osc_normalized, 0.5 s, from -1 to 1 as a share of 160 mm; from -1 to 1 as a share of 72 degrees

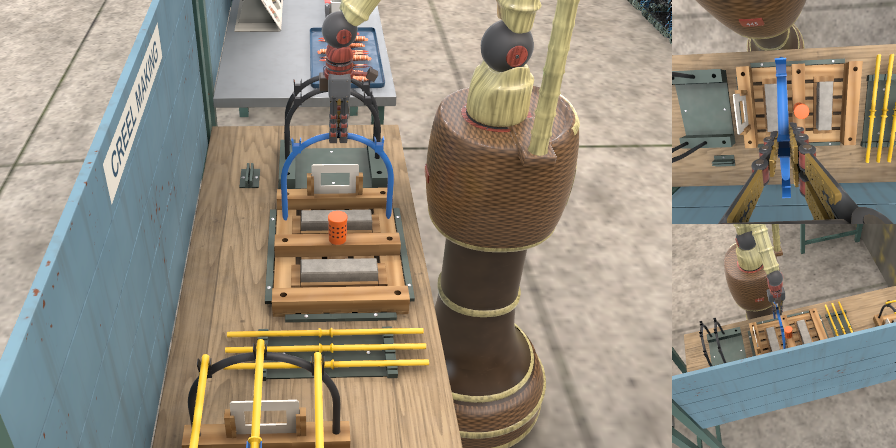R 452 77 351, 0 -2 -100, 0 100 -2, 15. Base. Camera 532 1703 1324, -4 -79 -61, -100 4 1

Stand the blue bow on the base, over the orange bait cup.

[0.003, 0.304, -0.080, 0.004, 0.001, -0.006, 1.00, 0.000, 0.000, 0.000]
